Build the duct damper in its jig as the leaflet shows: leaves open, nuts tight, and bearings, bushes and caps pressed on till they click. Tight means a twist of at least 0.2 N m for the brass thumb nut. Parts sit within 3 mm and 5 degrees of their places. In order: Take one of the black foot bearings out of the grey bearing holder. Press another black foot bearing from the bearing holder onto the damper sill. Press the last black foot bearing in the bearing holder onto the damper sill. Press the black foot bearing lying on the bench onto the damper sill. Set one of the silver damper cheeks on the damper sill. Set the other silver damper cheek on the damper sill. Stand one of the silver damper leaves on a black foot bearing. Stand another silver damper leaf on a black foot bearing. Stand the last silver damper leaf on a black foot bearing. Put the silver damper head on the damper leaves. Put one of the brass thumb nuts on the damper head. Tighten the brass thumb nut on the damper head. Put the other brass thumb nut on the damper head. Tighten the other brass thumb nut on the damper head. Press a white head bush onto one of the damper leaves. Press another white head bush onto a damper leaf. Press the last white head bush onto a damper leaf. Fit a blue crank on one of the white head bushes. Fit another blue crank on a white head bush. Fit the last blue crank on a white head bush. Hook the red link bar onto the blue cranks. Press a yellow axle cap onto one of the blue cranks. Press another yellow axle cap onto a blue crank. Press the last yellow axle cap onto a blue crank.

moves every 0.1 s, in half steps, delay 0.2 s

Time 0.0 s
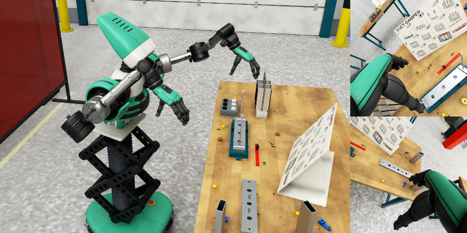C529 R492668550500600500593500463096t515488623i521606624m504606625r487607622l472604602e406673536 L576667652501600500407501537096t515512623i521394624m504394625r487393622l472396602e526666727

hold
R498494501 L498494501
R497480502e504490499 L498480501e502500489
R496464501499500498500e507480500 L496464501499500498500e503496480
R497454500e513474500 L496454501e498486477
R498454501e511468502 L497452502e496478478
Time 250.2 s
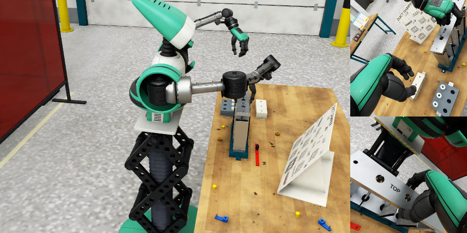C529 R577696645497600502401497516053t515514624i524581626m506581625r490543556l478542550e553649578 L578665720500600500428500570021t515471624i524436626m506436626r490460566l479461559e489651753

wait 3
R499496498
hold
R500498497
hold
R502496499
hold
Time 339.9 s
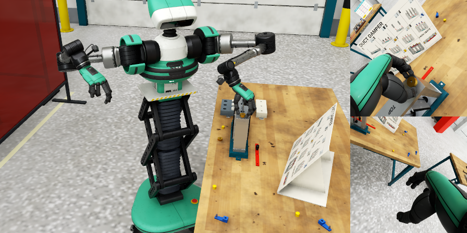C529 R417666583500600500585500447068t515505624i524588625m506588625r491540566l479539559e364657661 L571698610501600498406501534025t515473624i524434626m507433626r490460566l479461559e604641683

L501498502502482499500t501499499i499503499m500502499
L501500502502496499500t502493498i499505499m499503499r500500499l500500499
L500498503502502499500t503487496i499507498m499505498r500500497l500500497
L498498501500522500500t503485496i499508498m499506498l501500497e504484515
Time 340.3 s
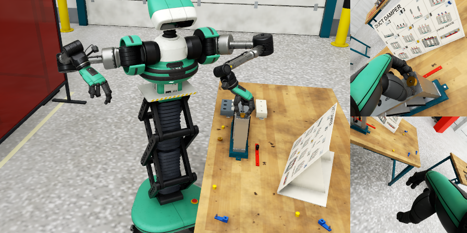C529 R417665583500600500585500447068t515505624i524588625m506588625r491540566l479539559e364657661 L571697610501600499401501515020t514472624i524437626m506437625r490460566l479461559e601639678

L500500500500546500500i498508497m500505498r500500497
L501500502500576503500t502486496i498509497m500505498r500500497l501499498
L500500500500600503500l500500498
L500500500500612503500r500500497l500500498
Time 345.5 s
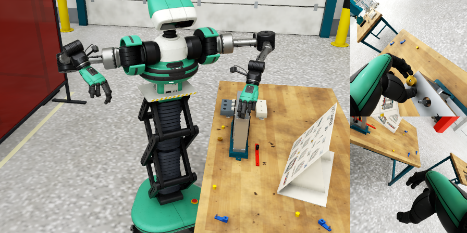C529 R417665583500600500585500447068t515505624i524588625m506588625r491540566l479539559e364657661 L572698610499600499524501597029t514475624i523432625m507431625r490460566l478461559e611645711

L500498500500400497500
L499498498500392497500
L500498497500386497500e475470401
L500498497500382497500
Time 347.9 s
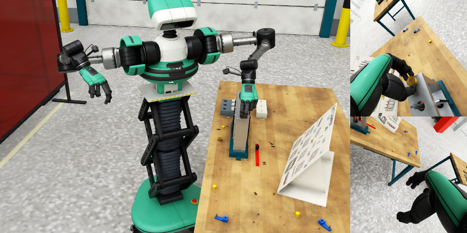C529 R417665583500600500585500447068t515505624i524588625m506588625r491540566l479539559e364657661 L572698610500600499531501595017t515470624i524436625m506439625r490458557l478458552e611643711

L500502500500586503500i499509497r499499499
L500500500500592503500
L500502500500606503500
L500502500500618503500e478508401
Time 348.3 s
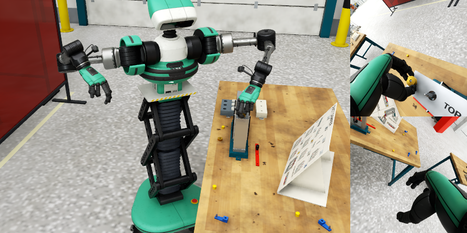C529 R417665583500600500585500447068t515505624i524588625m506588625r491540566l479539559e364657661 L572698610499600499577501563017t515470624i524436625m506439625r490458556l478458551e611643704

L500500500501620502500
L500500500501620502500e455500391
L500502500501620502500
L500500500500608500500
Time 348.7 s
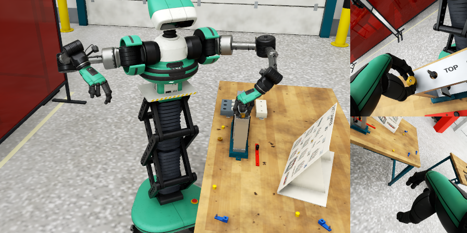C529 R417665583500600500585500447068t515505624i524588625m506588625r491540566l479539559e364657661 L572698610499600500598501482017t515469624i524436625m506438625r490458556l478458551e604645683

L502500499500586500500e455496434
L502500499502558499500
hold
hold
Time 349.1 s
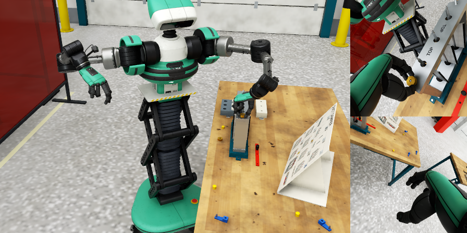C529 R417665583500600500585500447068t515505624i524588625m506588625r491540566l479539559e364657661 L571698610498600501568502426017t515469624i524436625m506438625r490458556l478458551e595645669

hold
Lt500494499i499505499m500503499
Lt501500500i500500501m500501500
Lt500501500i500499500m500499500
Lt500501500i500499500m500498500
Lt500502500i500498499m500498500
L501500502500502500500t500503500i500498500m500497500
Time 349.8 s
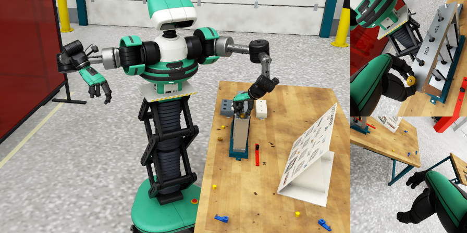C529 R417665583500600500585500447068t515505624i524588625m506588625r491540566l479539559e364657661 L571698610499600502566502425021t515471624i524434626m506436625r490458556l478458551e595645668

Li500497500m500497500
L500500500i500499500
Lt500501500m500497500r500501502l500501501
Lr501503503l501502505
Lt500501500r500501506l500501503
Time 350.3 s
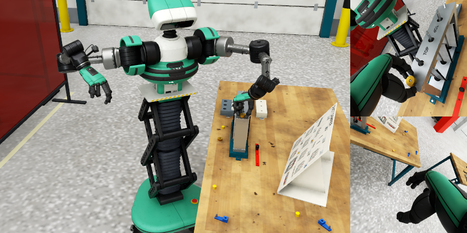C529 R417665583500600500585500447068t515505624i524588625m506588625r491540566l479539559e364657661 L572698610499600502565502424027t514474624i524432625m506432625r490458556l478458552e595645668

Lr500501504l501502503
L500500500500486500500m501500500l501502503
L500500500500460500500r500500502
L501500502499430498500r500500502
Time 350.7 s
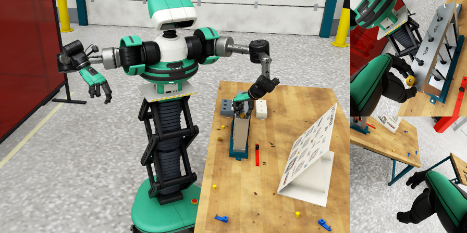C529 R417665583500600500585500447068t515505624i524588625m506588625r491540566l479539559e364657661 L572698610499600502568502427028t514474624i524432625m506431625r490460562l479461556e595645669

L501498504499404498500r500500502l500500502e549496576
L501498504500388500500r500500502
L501498502498382501500r500500502l500499501
Re498500501 L501500502498382501500e539494608
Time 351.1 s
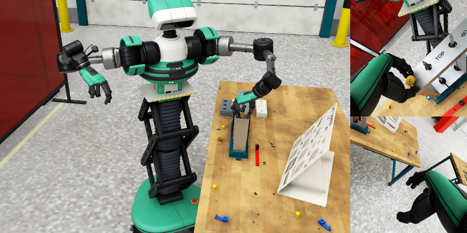C529 R417665583500600500585500447068t515505624i524588625m506588625r491540566l479539559e364657661 L572698610500600501599500483028t514475624i524432625m507431625r490460564l479462559e604645683

L500498503500382500500
L500498503500390500500
L498496501497402500500
L498498501497410500500e503484550
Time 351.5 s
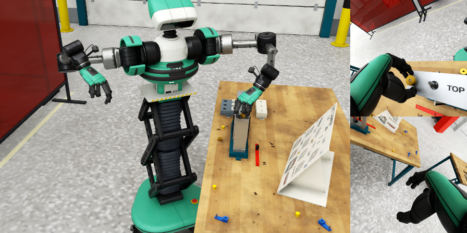C529 R417665583500600500585500447068t515505624i524588625m506588625r491540566l479539559e364657661 L572698610499600501578500563028t514475624i524432625m507431625r490460566l478461559e610644703

L498498501497414500500
L498498501499416498500
L498500501499416498500e500504500
L499500498500408497500
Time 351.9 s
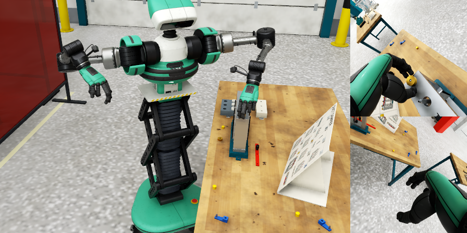C529 R417665583500600500585500447068t515505624i524588625m506588625r491540566l479539559e364657661 L572698610499600499525501597028t514475624i524432625m507431625r490460566l478461559e611641712

L500500500500400497500
L500498500500394497500
L502498499500388497500
L500498497500384497500
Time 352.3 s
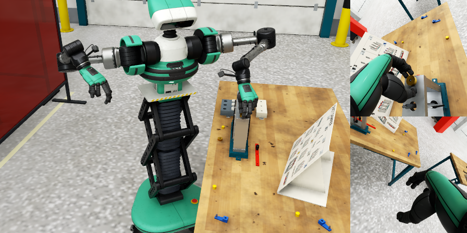C529 R417665584500600500585500447068t515505624i524588625m506588625r491540566l479539559e364657661 L572698611499600499455501589028t514475624i524432625m507431625r490460566l478461559e610639703

L499498498502382496500e453476385
L498500501502382496500e444480389
L498498501505382496500t501499500i500501500m500501500e434462402
L498498501503398498500t501495500i500505500m500505500e436456425
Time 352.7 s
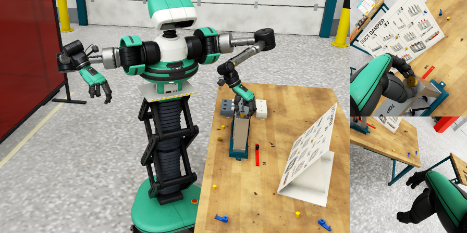C529 R417665583500600500585500447068t515505624i524588625m506588625r491540566l479539559e364657661 L572698610500600498401501514029t514475624i524432625m507431625r490460566l478461559e601635681

L500496500502420496500e446462448
L501496502502450499500t500501500i499505500m500505500
Li499505500m500505500
L501500502503496500500t501497500i500501500m500501500
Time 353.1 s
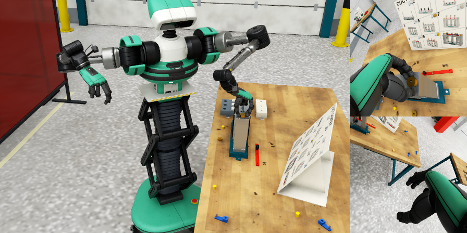C529 R417665583500600500584500447068t515505624i524588625m506588625r491540566l479539559e364657661 L571698610502600499406501466022t514474625i524437625m507436625r490460566l478461559e591628670

Lt501491499i500502499m499502499r500499499
L500500500500518500500t502487497i499503498m499503498r500500497l501500497
L501500502500544500500t502487497i499504498r500500497
L504500502500576500500t501487496i499505498m500504498r500500497e526482545
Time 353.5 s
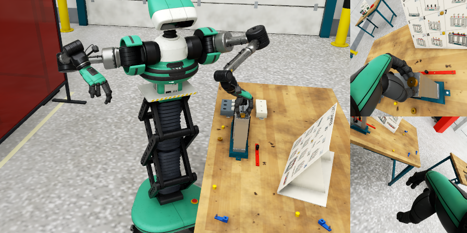C529 R417665583500600500585500447068t515505624i524588625m506588625r491540566l479539559e364657661 L571698610501600500405501469020t514473625i524438625m506439625r490460564l479461558e591628670

L504500502501600502500t500486496i499507498r500500497l501500498
L503500500501612502500l501499498
L503500500498618501500r500500497l500500498
L503500500498618501500i499508498m500504498l500500498
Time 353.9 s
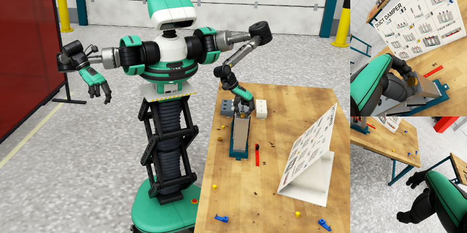C529 R417665583500600500585500447068t515505624i524588625m506588625r491540566l479539559e364657661 L571698610501600500406501535018t515471624i523438625m506439624r490460561l479460555e599626683

L501502502500618503500r500499497l500500498
L501502502500612503500e532538599
L500502503498602501500
L498502501498594501500t499488497r499499499l500499499
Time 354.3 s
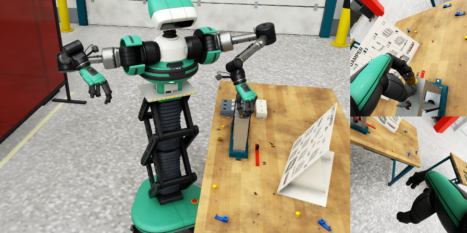C529 R417665583500600500585500447068t515505624i524588625m506588625r491540566l479539559e364657661 L572698610500600499464501593018t516471624i524437625m506439624r490459558l479460553e609634704

L500502500500588503500
L501500502498584504500
L501500502500582503500r500499499l500499499
L501502502500584503500
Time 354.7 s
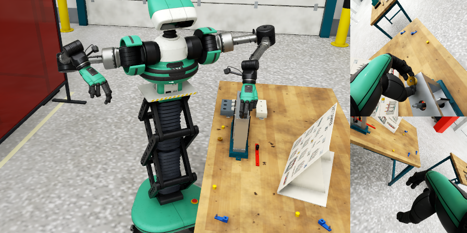C529 R417665583500600500585500447068t515505624i524588625m506588625r491540566l479539559e364657661 L572698610500600499536501593018t514470624i524437625m506438624r490459557l478459552e611639711

L498502501500586503500
L498502501501596502500
L501500502502608503500
L501500502502616503500
